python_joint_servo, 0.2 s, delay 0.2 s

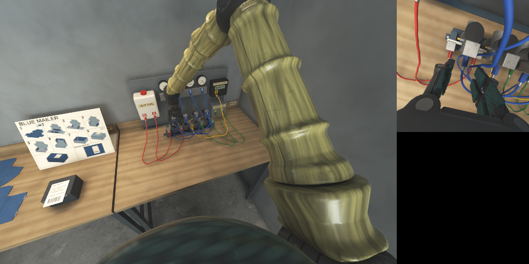R joints 128 3 19 91 -34 -35 33, 840 -85 175, 14 0 -99, 4 -100 0, 47. Torso joints 757. Base. Head -17 44. Camera 131 -25 760, 69 -21 -69, -29 -96 0
arm.servo_j([2.227, 0.060, 0.335, 1.596, -0.585, -0.604, 0.583])
arm.gripper.move(0.047)
torso.move(0.757)
base.move(0.000, 0.000, 0.000)
head.move(-0.295, 0.767)

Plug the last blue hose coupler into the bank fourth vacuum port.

arm.servo_j([2.418, 0.085, 0.339, 1.808, -0.556, -0.596, 0.608])
arm.gripper.move(0.054)
head.move(-0.294, 0.767)
